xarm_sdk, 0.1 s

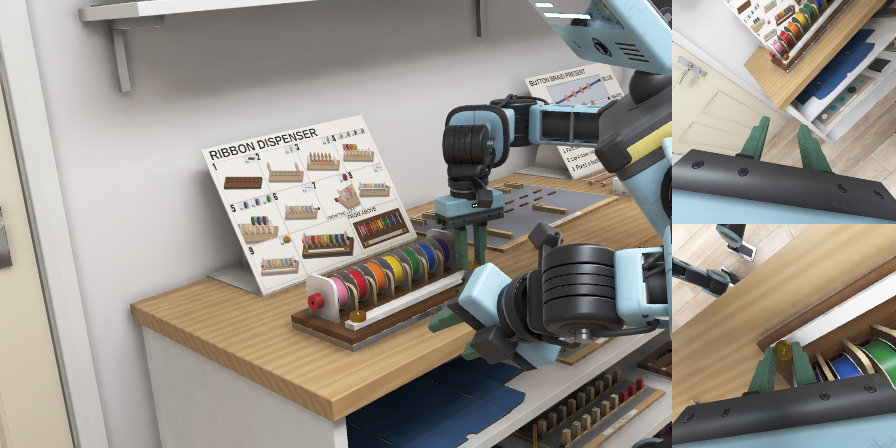R 435 -72 53, -1 0 -100, 76 65 0, 23. L 370 447 146, 66 -56 -50, -69 -18 -71, 40. Base. Camera 218 1256 523, 32 -91 -28, -95 -31 -8
right.set_servo_cartesian([435.3, -72.1, 53.0, -179.9, -0.4, 130.3])
right.set_gripper_position(178)
left.set_servo_cartesian([370.4, 447.1, 146.5, -125.4, -30.1, -110.7])
left.set_gripper_position(310)
base.move(0.0, 0.0, 0.0)

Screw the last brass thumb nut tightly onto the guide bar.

right.set_servo_cartesian([435.1, -70.8, 52.1, -179.9, 0.1, 101.3])
right.set_gripper_position(93)
left.set_servo_cartesian([370.6, 447.5, 146.3, -125.4, -30.1, -110.7])
base.move(0.1, 0.2, 0.0)
